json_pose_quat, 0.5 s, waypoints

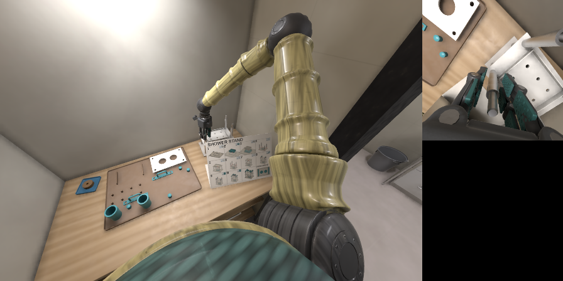R 731 -440 194, 0 0 -100, 22 -97 0, 34. Base. Head -36 43. Camera 118 -49 828, 59 -42 -68, -58 -81 0
{"arm": {"position": [0.731, -0.440, 0.194], "rotation": [0.001, -0.994, -0.113, 0.002], "gripper": 0.034}, "base": [0.000, 0.000, 0.000], "head": [-0.622, 0.754]}

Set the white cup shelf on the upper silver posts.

{"arm": {"position": [0.744, -0.411, 0.271], "rotation": [0.003, -0.995, -0.102, -0.009], "gripper": 0.045}, "head": [-0.620, 0.753]}
